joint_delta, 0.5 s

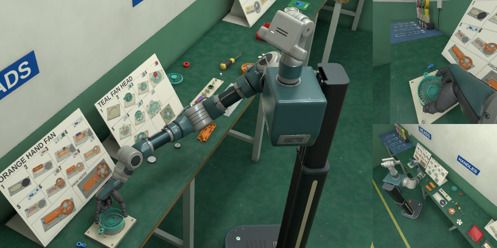R joints 51 -2 -52 53 49 -43 33, 658 204 51, -14 56 -82, 97 24 -1, 58, tips 15 -2 124, 15 95 127, 6 45 63, -10 42 56, -22 42 51. Torso joints 716. Base. Camera 419 1184 1337, -2 -75 -66, -100 3 0

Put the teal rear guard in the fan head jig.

R519505444472547539505485t501531500i501471501m500500500r500500501l500500500 B500500500
